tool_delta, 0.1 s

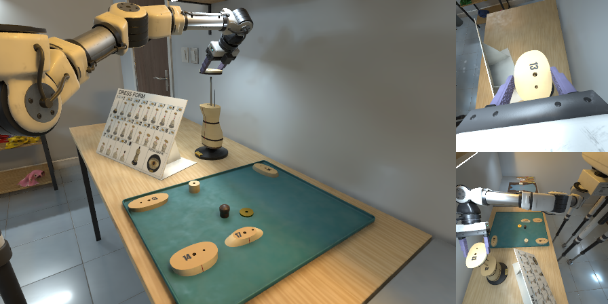R -63 85 1067, -46 71 53, 75 0 66, 72. Base. Camera 447, 1 37 93, 100 -2 0

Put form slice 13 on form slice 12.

R503502508499500501496 B500500500
